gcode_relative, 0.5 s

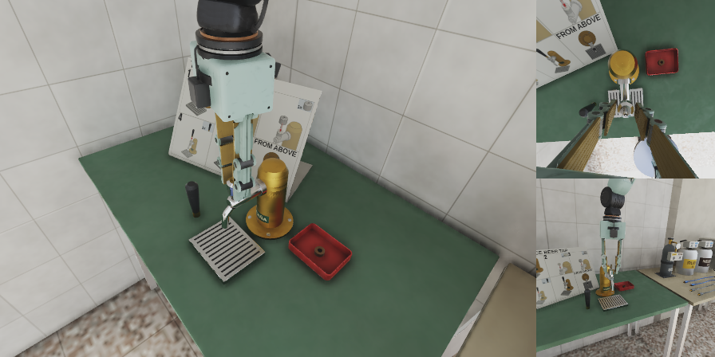R 780 280 193, 0 0 -100, -20 -98 0, 44. Camera 537 -63 558, 53 55 -65, 75 -66 4

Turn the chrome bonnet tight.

G91 G1 X0.0 Y0.0 Z0.0 A0.0 B0.0 C16.5 S27.6
